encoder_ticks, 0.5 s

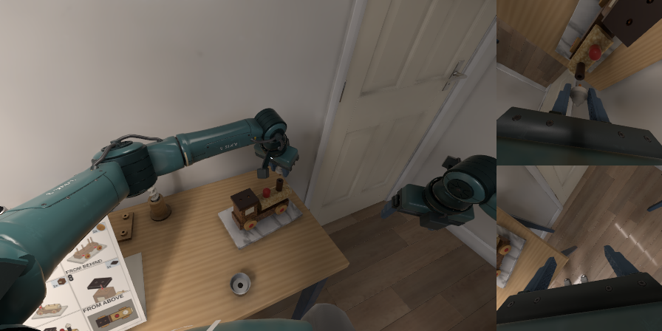R joints 52 46 -56 101 52 -86 -133, 527 -241 982, 33 -1 -94, -3 -100 0, 90. L joints 68 19 -73 69 -123 70 -152, 625 83 966, 36 -13 -92, 34 94 0, 31. Torso joints 496. Base. Head 17 41. Camera 110 25 1432, 72 22 -66, 29 -96 0
2639,2568,1413,3198,2636,1073,530,90,2819,2268,1214,2829,649,2848,318,31,496,0,0,2048,2243,2519

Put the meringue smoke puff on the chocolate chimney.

2639,2568,1413,3198,2636,1073,530,90,2813,2265,1211,2821,645,2838,318,30,496,0,0,2048,2242,2519
